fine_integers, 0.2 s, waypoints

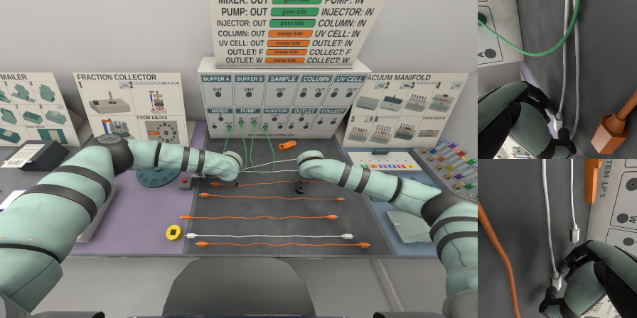R 491 -338 853, -9 -70 -70, 99 -1 -13, 13, tips 14 22 90, 14 58 91, 6 37 62. L 481 151 853, -13 70 -70, -99 -5 13, 13, tips 14 -21 91, 14 -57 91, 5 -36 62. Base. Head 0 46. Camera 123 -1 1392, 62 0 -78, 0 -100 0
49105,-33794,85347,17556,18410,-8593,1322,1369,2153,9001,1428,5765,9118,567,3703,6203,48142,15096,85332,-17989,18045,8824,1306,1397,-2117,9056,1425,-5718,9117,533,-3647,6229,0,0,0,11,8016

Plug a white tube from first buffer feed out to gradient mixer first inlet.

49146,-33798,85318,17557,18421,-8594,715,1477,2569,9062,1477,5278,9162,568,3691,6142,48110,15066,85232,-17978,18077,8850,715,1497,-2517,9056,1525,-5257,9173,532,-3664,6192,-8,-50,-4,13,8016
